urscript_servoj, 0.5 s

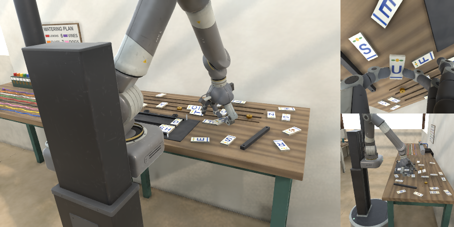R joints 78 24 56 129 -42 31 -60, 477 -197 917, 24 -3 -97, 57 81 12, 27, tips 0 -28 158, 30 107 170, 0 22 160, -30 109 169. Torso joints 731. Base. Camera -522 -505 1382, 80 46 -38, 47 -88 -6
servoj([1.3648, 0.4137, 0.9733, 2.2585, -0.7253, 0.5485, -1.0528])
rq_move(210)
set_thumb([0.000, -0.028, 0.158])
set_index([0.030, 0.107, 0.170])
set_middle([0.000, 0.022, 0.160])
set_ring([-0.030, 0.109, 0.169])
set_torso([0.731])
set_base([0.000, 0.000, 0.0000])

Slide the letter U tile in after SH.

servoj([1.0213, 0.1605, 0.7168, 2.4278, -0.6833, 0.4821, -0.1345])
rq_move(235)
set_thumb([0.000, -0.024, 0.156])
set_index([0.030, 0.097, 0.176])
set_middle([0.000, 0.017, 0.158])
set_ring([-0.030, 0.097, 0.175])
set_base([0.000, 0.000, -0.0005])
